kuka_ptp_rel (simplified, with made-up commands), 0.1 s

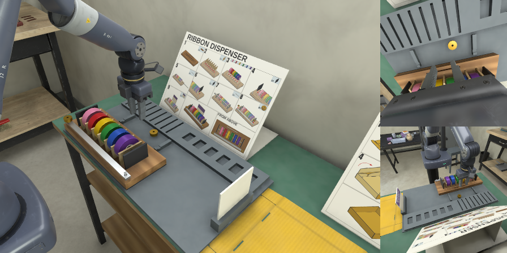R joints -13 45 82 0 53 10, 532 109 99, -1 0 -100, 6 -100 0, 36. Torso joints 539. Base. Camera 121 -549 637, 55 56 -61, 72 -70 1

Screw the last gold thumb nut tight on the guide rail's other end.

PTP_REL {A1 0.95, A2 1.68, A3 -1.26, A4 -0.41, A5 -0.42, A6 -3.01}
